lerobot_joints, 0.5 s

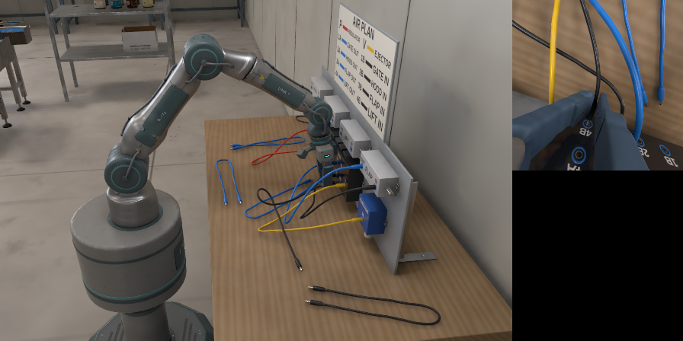R joints -8 32 93 -6 47 4, 643 64 869, 15 -6 -99, -13 99 -8, 8. Torso joints 50. Base. Camera 414 -1222 1663, 0 87 -50, 100 -1 -1
{"j1.pos": -7.8, "j2.pos": 31.9, "j3.pos": 93.2, "j4.pos": -6.2, "j5.pos": 46.6, "j6.pos": 3.8, "grip.pos": 9, "t1.pos": 49.5, "forward.pos": 0.0, "left.pos": 0.0, "turn_left.pos": 0.0}

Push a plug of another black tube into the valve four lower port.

{"j1.pos": -7.7, "j2.pos": 32.4, "j3.pos": 92.9, "j4.pos": -5.8, "j5.pos": 46.0, "j6.pos": 3.5, "grip.pos": 7, "t1.pos": 49.5, "forward.pos": -0.1, "left.pos": 0.0, "turn_left.pos": 0.0}
